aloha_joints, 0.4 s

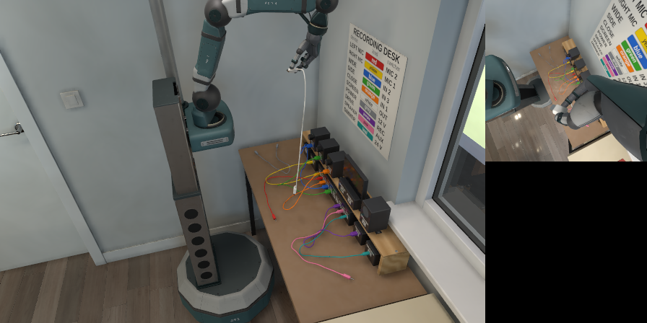R joints 25 10 82 104 -49, 375 -165 696, -74 -15 -66, 56 40 -72, 6, tips 16 33 124, 16 62 125, 7 45 63. Torso joints 802. Base. Camera -11 -1329 1219, 11 79 -60, 97 -21 -9
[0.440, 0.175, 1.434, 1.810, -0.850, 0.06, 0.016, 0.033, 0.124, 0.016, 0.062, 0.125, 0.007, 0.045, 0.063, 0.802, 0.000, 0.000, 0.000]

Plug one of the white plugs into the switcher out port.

[0.512, 0.272, 1.401, 1.750, -0.842, 0.00, 0.018, 0.050, 0.119, 0.018, 0.045, 0.119, 0.007, 0.045, 0.063, 0.802, 0.000, 0.000, 0.000]
